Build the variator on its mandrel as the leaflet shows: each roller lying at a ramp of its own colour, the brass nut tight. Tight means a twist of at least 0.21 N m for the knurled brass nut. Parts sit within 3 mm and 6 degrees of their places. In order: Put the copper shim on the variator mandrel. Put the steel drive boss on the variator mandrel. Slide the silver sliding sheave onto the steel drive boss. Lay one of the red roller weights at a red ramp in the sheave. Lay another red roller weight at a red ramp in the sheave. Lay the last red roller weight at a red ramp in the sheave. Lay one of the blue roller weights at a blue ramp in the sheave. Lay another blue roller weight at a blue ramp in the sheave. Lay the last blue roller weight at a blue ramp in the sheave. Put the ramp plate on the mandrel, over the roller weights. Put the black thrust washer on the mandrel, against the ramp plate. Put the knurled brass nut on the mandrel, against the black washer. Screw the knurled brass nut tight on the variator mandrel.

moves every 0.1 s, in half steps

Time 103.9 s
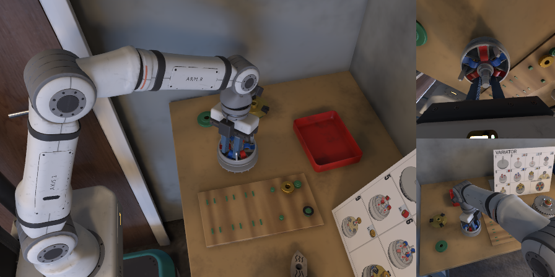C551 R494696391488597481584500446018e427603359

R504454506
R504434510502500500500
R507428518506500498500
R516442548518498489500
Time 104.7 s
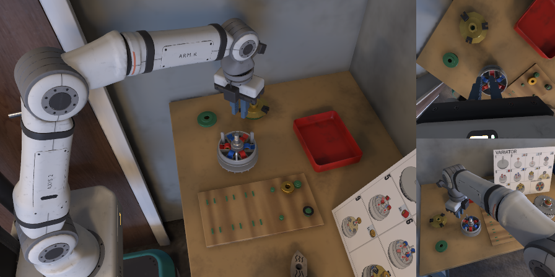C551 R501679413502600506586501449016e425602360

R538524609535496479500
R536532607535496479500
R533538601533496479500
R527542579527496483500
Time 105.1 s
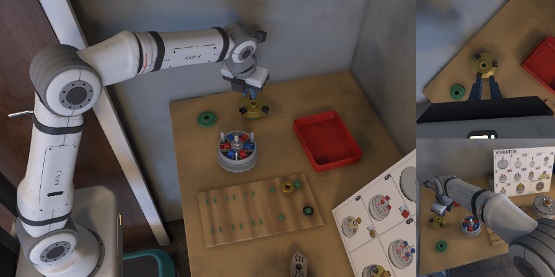C551 R509686436516594530588500452016e428605366

R518538553520498487500
R509524526
R504508508504500496500
hold
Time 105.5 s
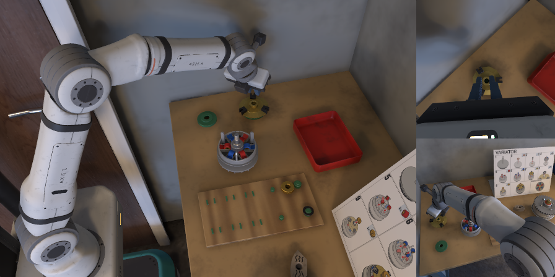C551 R512691443521590538588499453016e430607368

hold
R498502500500500500517
hold
R500500500
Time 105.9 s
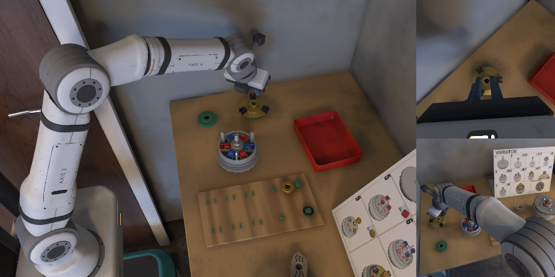C551 R512691443521590538588499453018e430606368

hold
hold
hold
R500504500
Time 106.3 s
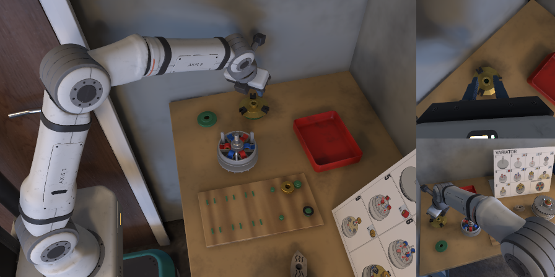C551 R512691443521590538588499453033e430607368

R498526500
R498550500
R500558500
R500550500
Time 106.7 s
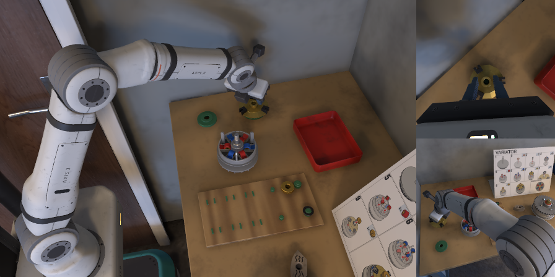C551 R512701443521590538588499453033e432608370

R500528500
R500510500
hold
hold
R500498500500500500467
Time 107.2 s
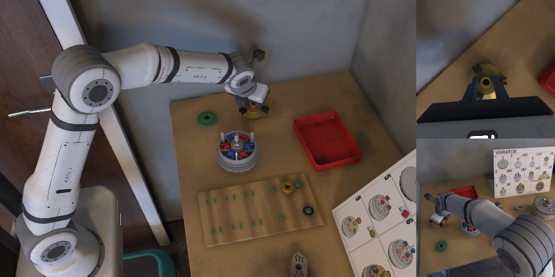C551 R512703443521590538588499453033e433609371

hold
hold
hold
R500496500
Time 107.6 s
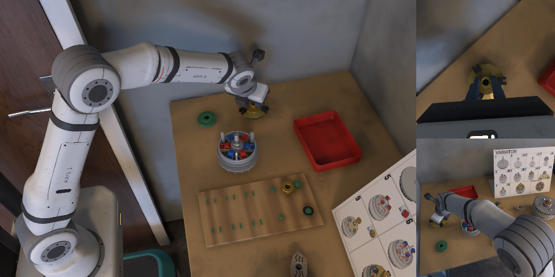C551 R512703443521590538588499453025e433609371

R498476498500502502500
R496452490500508502500
R491434462496528504500
R484428433494550506500
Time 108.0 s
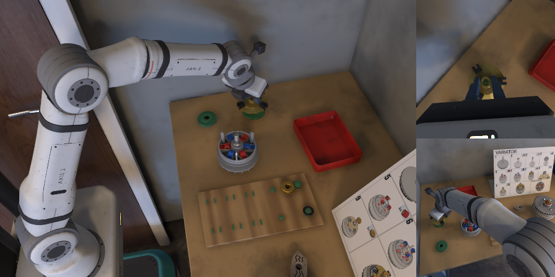C551 R510693438524591534581500441025e429606367

R475430413494564506500
R473438403494568504500
R473446397494568502500
R472454395496570498500
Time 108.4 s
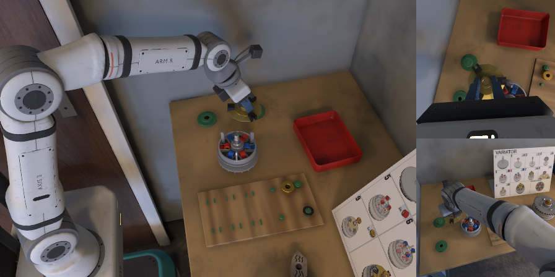C551 R505680417535592516543500410025e415598357

R472464395498570494500
R475478401500566492500
R479500425502552494500
R486516452502536494500
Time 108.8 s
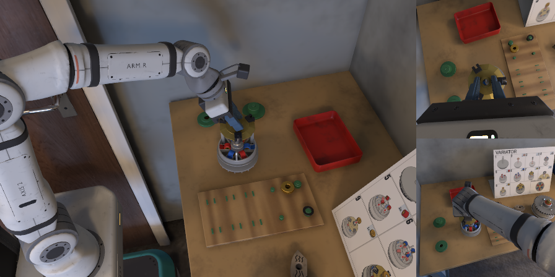C551 R500677400543590502505500400025e404594348

R493516476500518496500
hold
hold
hold
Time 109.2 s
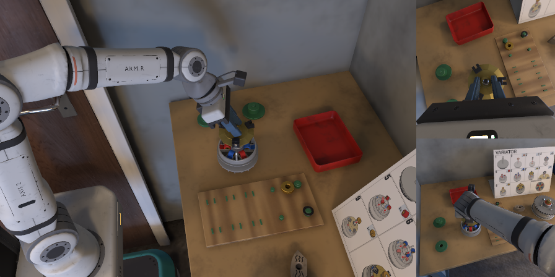C551 R499679397544590498497500400025e403594347

R502514500500500502500
R502528500500498504500
R502534500
R500532500
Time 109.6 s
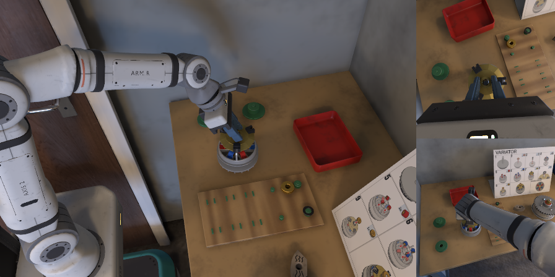C551 R500685397543590499498500400025e405594349

R498526500500498500500
R498520500500494500500
R500512500500490500500
R500506500500488500500
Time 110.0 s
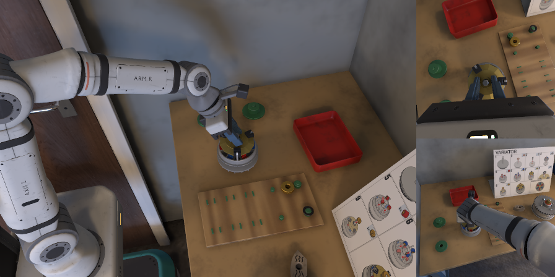C551 R499689398542591501503499400025e407594349

R500502500500486500500
R500502500500486500500
R500502500500486500500
R500502500500486498500
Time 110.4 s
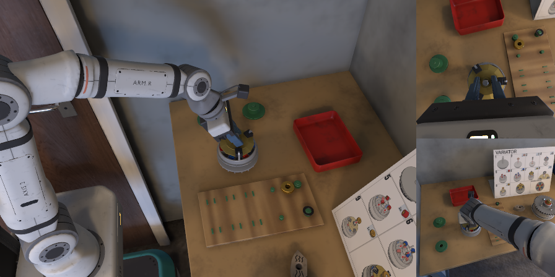C551 R499689398542591505513500401025e406594349

R500502500500486498500
R502502500500488500500
R502502500500492502500
hold
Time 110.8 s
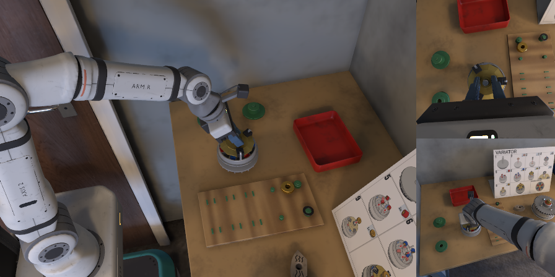C551 R499689398542590509521500402025e406594348

hold
R502502500498500500515
R502504500498500500508
R502502500500500500500
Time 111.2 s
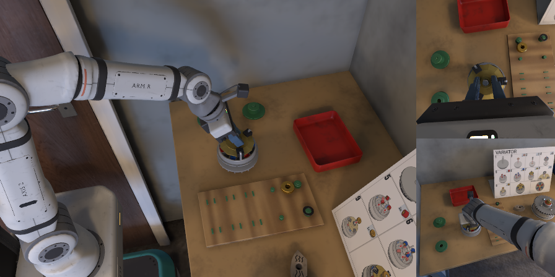C551 R499689398542590508521499402030e406594348

hold
R500496500
R498472500
R502446496
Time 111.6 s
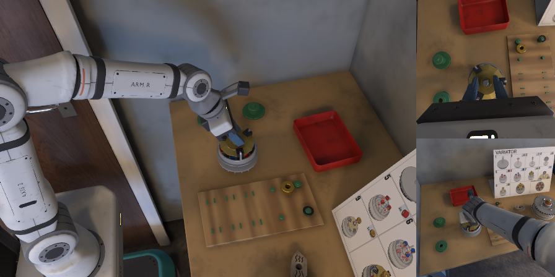C551 R500686398542590508521499402033e405594347

R519448477500502500500
R543468457500504502500
R564494436500504504500
R573512424498504504500
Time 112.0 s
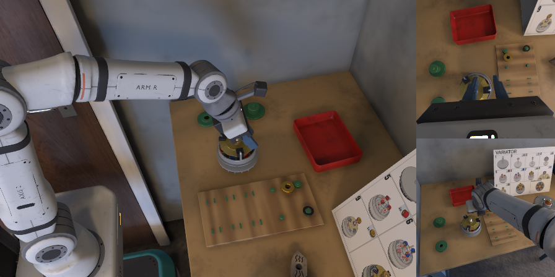C551 R509680387540591507519500402033e406594346

R579524419498504504500
R579532419500504504500
R577536419500504502500
R575540421498504502500
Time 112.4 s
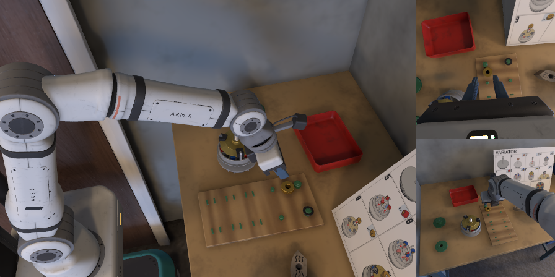C551 R526687370538592506516500401033e420597345

R573544424498504502500
R570546428498506502500
R554544442
R537538461498502502500
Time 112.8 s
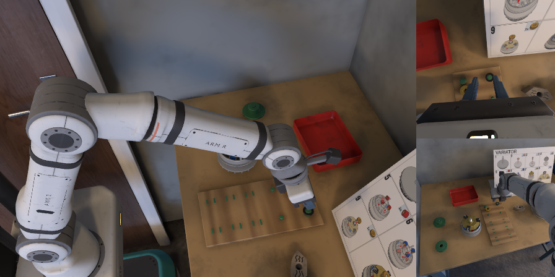C551 R539696357536593504513500401033e434603343

R517522481
hold
R498500502
hold
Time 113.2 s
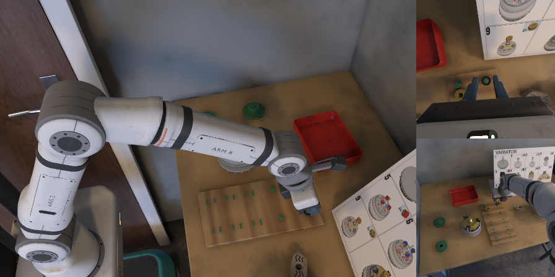C551 R541699355535594504513499401033e437605342

hold
hold
R498520500
R498538500
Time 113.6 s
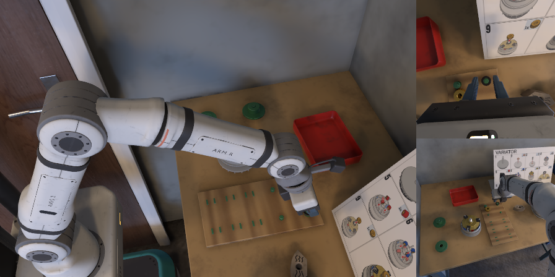C551 R540702355535594504513499401033e437605342

R500538500
R500524500
R500510500
hold
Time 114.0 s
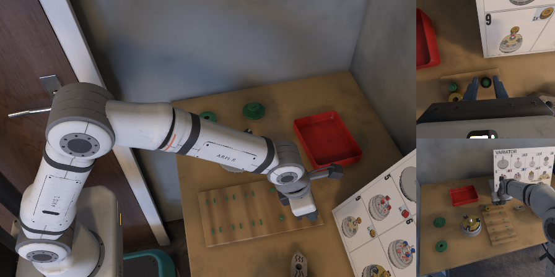C551 R541706355535594504513499401033e440606343

hold
hold
R500500500500500500467
hold
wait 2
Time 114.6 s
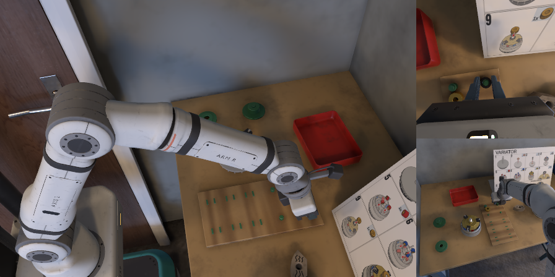C551 R541706355535593504513499401025e440606343

R494486504
R488460510500496500500
R469440531500490500500
R446434556500484500500
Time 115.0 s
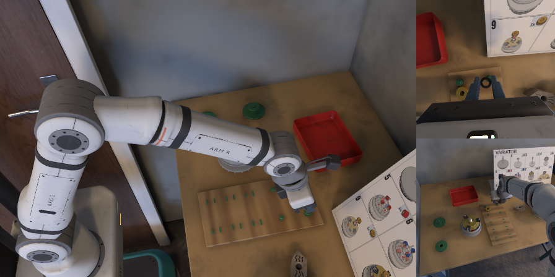C551 R539701357535593504515499401024e435603343

R428436574500480500500
R421442583500480502500
R419448585502480502500
R417454587502478502500
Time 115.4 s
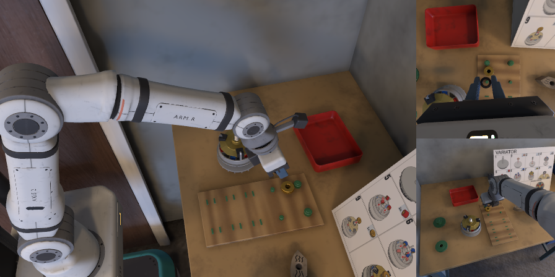C551 R522687375534593510530499405024e419597345

R415460589500478502500
R413466591500478502500
R423484581502480500500
R440506562502482500500
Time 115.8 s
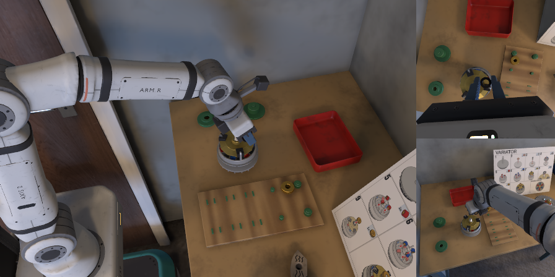C551 R504680393532593515545499411024e407594346

R465516539
R487512516500496502500
R496502504
hold
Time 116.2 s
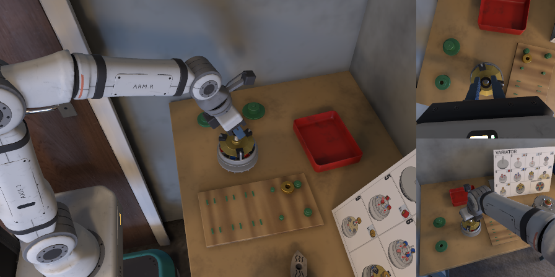C551 R499682398531594517549500413024e406594346

hold
R502510500
R502520500
R500524500
R498520498
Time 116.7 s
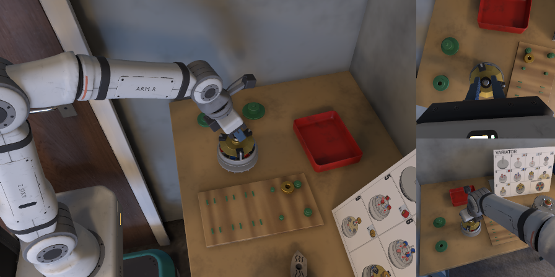C551 R499685398531594517549500413024e407594347

hold
R500504500
R500500500
hold
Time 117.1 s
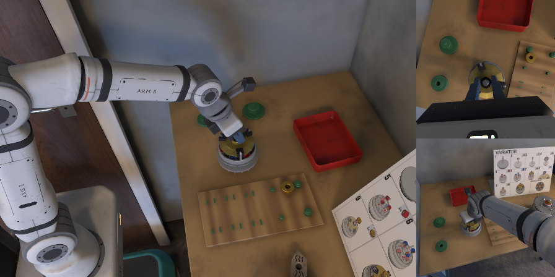C551 R499687398531594517549500413024e407594347

R500498500500500500516
hold
R500500500
hold
hold
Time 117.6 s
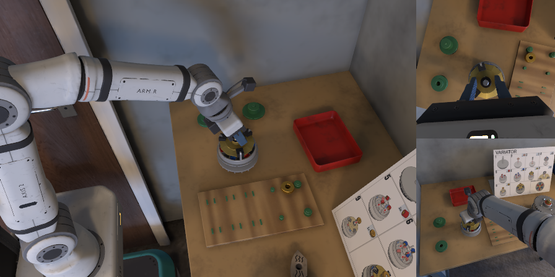C551 R499687398531594517549500413040e407594347

hold
R500494500
R504470498498498500500
R512448490496492502500
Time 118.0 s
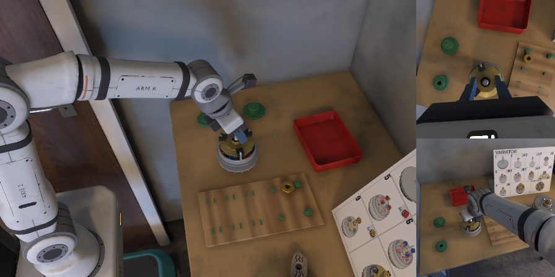C551 R500685398531594517549499413040e407594347

R537464465488480508500
R564498442481468517500
R582532429477462521500
R584550425479460521500
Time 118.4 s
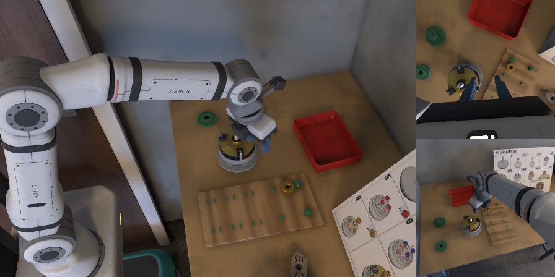C551 R511682387518598510567495426040e419597349

R580562427483462519500
R574568431485466519500
R556564448488472514500
R537552465492480510500
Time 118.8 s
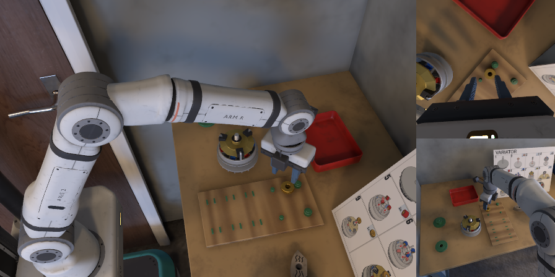C551 R527697373501600501585500447040e440607350

R517530483494490504500
R506510496
hold
hold
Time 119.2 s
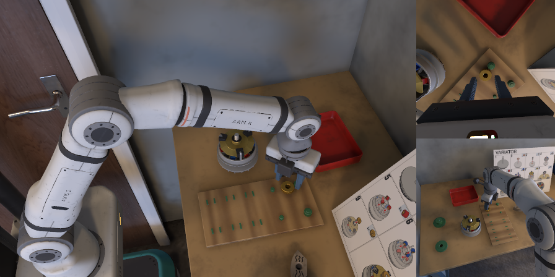C551 R529700371500600499586499449040e444610350

R500518500
R500538500
R500544500
R500534500
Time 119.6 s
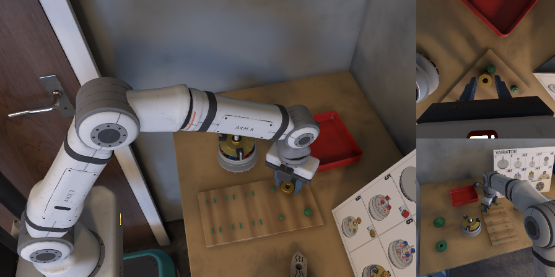C551 R529707371500600499586499449040e446611351

R498518500
hold
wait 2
R500500500500500500460
hold
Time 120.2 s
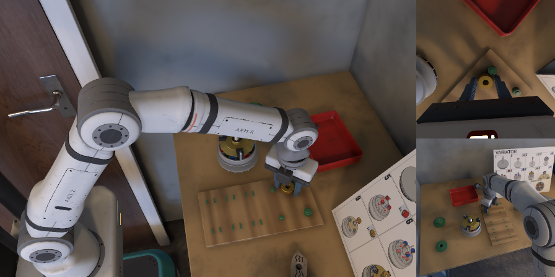C551 R529709371500600499586499449040e447612351

hold
hold
hold
hold
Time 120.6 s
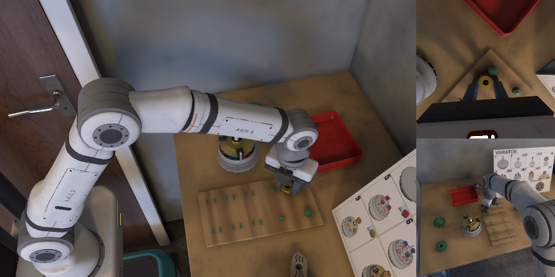C551 R529709371500600499586499449031e447612351

R498488500500496500500
R496470502500490500500
R490456508500474500500
R483454517500452500500
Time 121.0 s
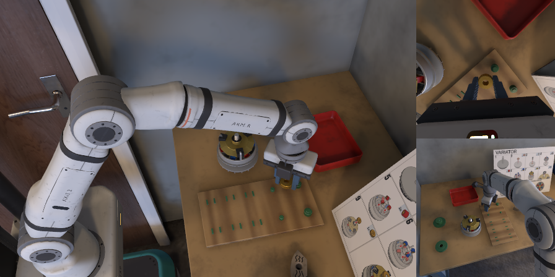C551 R528703372500600499590499457031e444610351

R475456521500434500500
R469458525500426500500
R467460527500426500500
R465462529500426502500
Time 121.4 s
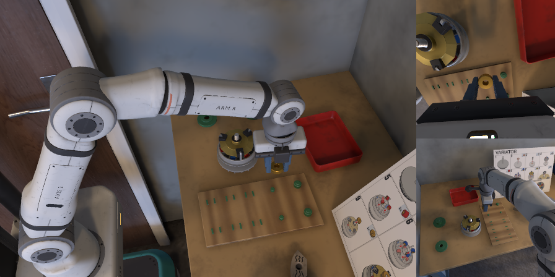C551 R522695377501600499600499508031e438606352

R465464529500424502500
R465464531500424500500
R463466531500424500500
R463468531502424500500
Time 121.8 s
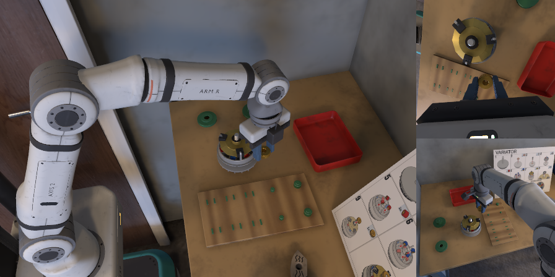C551 R513686385501600499575500566031e431603353

R463470529502424500500
R463472529500424500500
R463476531500424500500
R465480531500424502500
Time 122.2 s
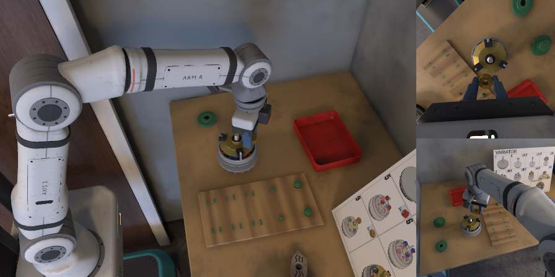C551 R505681391501600500528500596031e424600353

R467484529500426500500
R467488527500426500500
R471498523500436500500
R480512515500454500500
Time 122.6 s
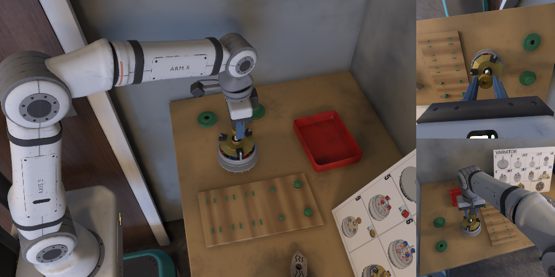C551 R499680397501600499479501598031e420598354

R490516508500474502500
R496508504
R498502502502498500500
hold
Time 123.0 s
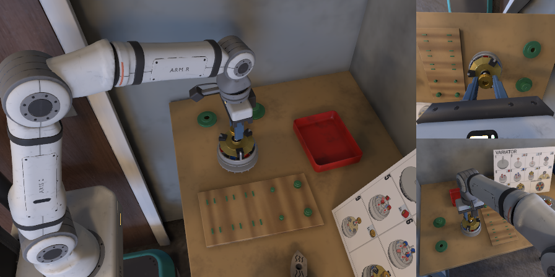C551 R498681397500600500471500596031e420599354

hold
R500514500
R500528500498508500500
R500522500498550500500
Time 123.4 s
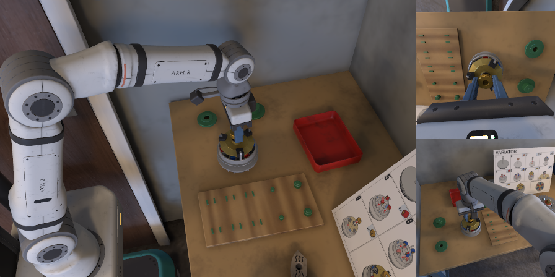C551 R498685397500600499477501597031e421599354

R500508500500594500500
R500502500500616500500
R500502500500620500500
R500502500500622500500
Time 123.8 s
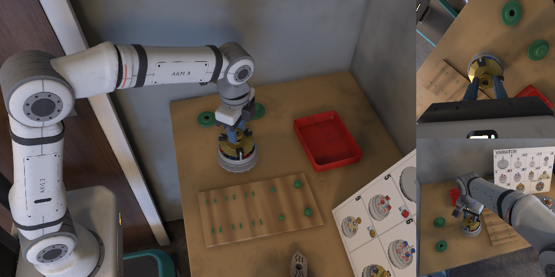C551 R498685397500600500558500582031e421599355

R500502500500622500500
R500502500500620500500
R500502500500620500500
R500502500500622500500
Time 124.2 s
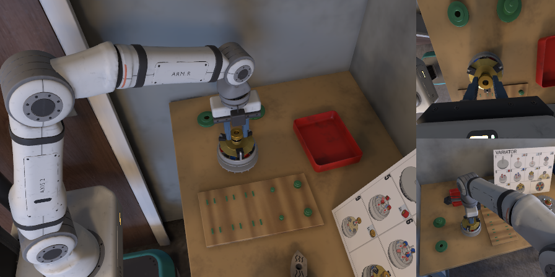C551 R498685397500600500600500506031e421599354

R500502500500622500500
R500502500500620500500
R500502500500620500500
R500502500500622500500
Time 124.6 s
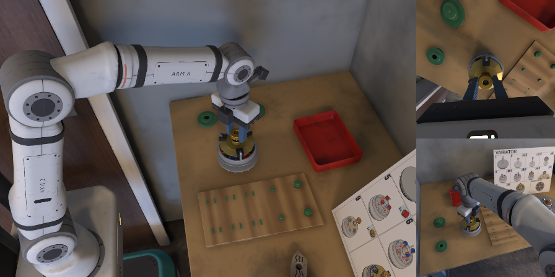C551 R498686397501600500567499426031e421599354

R500502500500622500500
R500502500500620500500
R500502500500620500500
R500502500500622500500
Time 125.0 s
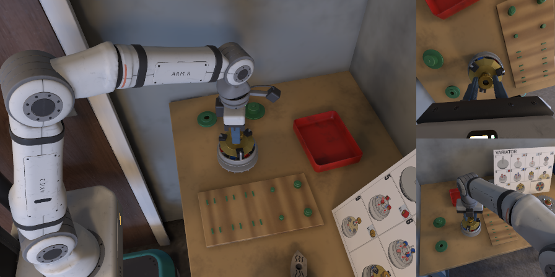C551 R498686397501600500495500400031e421599354

R500502500500622500500
R500502500500620500500
R500502500500620500500
R500502500500622500500
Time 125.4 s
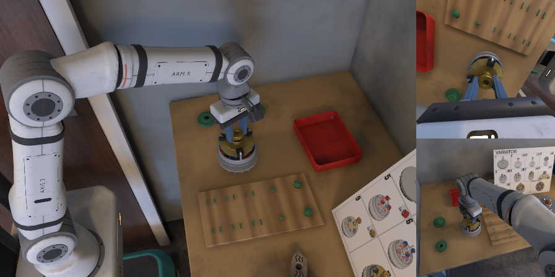C551 R498686397501600500413500451031e421599355

R500502500500622500500
R500502500500622500500
R500502500500620500500
R500502500500620500500
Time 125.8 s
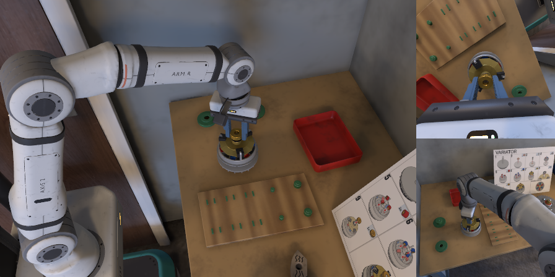C551 R498686397500600500407501538031e421599355

R500502500500614500500
R500500500500572500500
R500500500500526500500
hold
